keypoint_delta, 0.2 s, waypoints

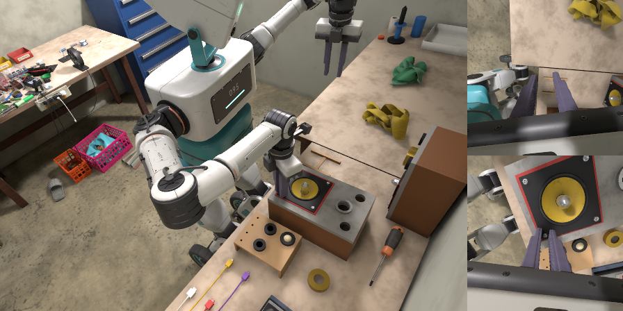R 53 713 529, 0 100 0, 44 0 -90, 15. L 267 556 888, 0 100 0, 89 0 -45, 31. Base. Camera 853, -9 72 69, 99 12 0

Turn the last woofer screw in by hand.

R500500500505500486495500514 L500500500500500499500500500 B500500500
